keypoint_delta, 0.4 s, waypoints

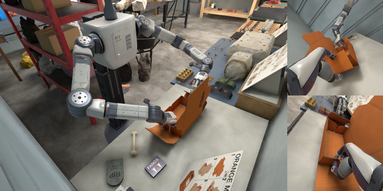R 94 732 597, -4 99 16, 89 -3 45, 0, tips 16 36 106, 19 52 106, 7 45 62, -11 42 55, -22 42 51. L 295 677 817, -28 84 -47, 44 54 72, 64, tips 15 -11 125, 22 -94 128, 6 -87 125, -10 -41 61, -21 -40 56. Base. Camera 1555, -3 65 76, 100 5 0

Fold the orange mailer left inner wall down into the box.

R503518497490499504490500504t502510495i501493497r500501502l501499500 L465493439502499515499525534t500491499i501504499m500507499r500499499l500500499 B500500500
